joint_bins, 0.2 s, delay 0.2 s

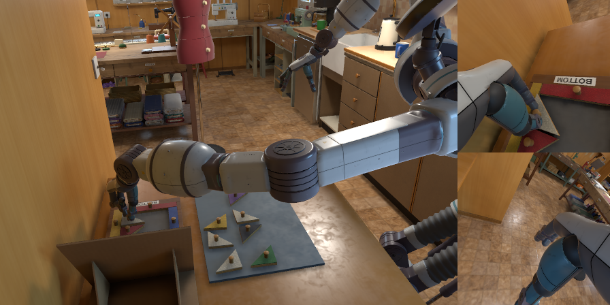R joints 30 142 -34 122 -24 5 154, 560 -546 224, 0 0 -100, 100 0 0, 119, tips 21 -14 152, 30 130 154, 6 130 155. L joints 114 35 -89 49 95 -47 -13, 1020 323 51, -1 0 -100, -92 40 1, 3, tips 21 -41 153, 24 -73 155, 9 -54 88. Torso joints 353. Base. Camera 433 1197 738, 24 -87 -44, -97 -25 -4

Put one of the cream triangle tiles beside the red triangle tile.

128 128 128 128 128 128 128 255 128 128 128 128 128 128 128 128 128 127 128 128 127 128 129 127 0 128 128 128 128 128 128 128 128 128 128 128 128 128
